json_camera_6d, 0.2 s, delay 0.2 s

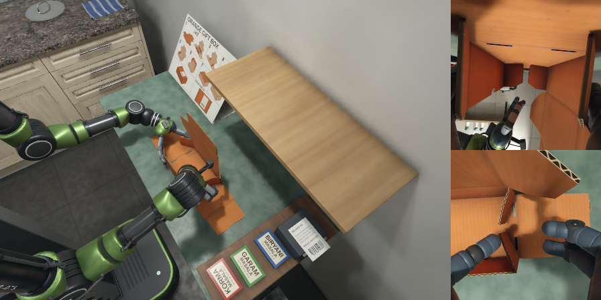R -62 122 882, 35 30 89, 61 65 -46, 42, tips 0 -35 133, 12 24 133, -12 25 133. L -185 9 1031, 51 86 -2, 82 -48 31, 126, tips 0 79 143, 12 -69 146, -12 -69 145. Base. Camera 925, 1 -53 -85
{"right": {"position": [-0.062, 0.122, 0.882], "rotation": [0.714, -0.699, -0.048, 0.607, 0.651, -0.457], "gripper": 0.042, "thumb": [0.000, -0.035, 0.133], "index": [0.012, 0.024, 0.133], "middle": [-0.012, 0.025, 0.133]}, "left": {"position": [-0.185, 0.009, 1.031], "rotation": [-0.261, 0.175, 0.949, 0.818, -0.483, 0.314], "gripper": 0.126, "thumb": [0.000, 0.079, 0.143], "index": [0.012, -0.069, 0.146], "middle": [-0.012, -0.069, 0.145]}, "base": [0.000, 0.000, 0.000]}

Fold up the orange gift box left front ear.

{"right": {"position": [-0.032, 0.118, 0.865], "rotation": [0.579, -0.747, -0.327, 0.645, 0.665, -0.377], "gripper": 0.046, "thumb": [0.000, -0.032, 0.130], "index": [0.012, 0.031, 0.131], "middle": [-0.012, 0.031, 0.131]}, "left": {"position": [-0.185, 0.010, 1.034], "rotation": [-0.262, 0.175, 0.949, 0.819, -0.480, 0.314], "gripper": 0.116, "thumb": [0.000, 0.066, 0.148], "index": [0.012, -0.049, 0.150], "middle": [-0.012, -0.058, 0.148]}, "base": [0.000, 0.000, 0.000]}
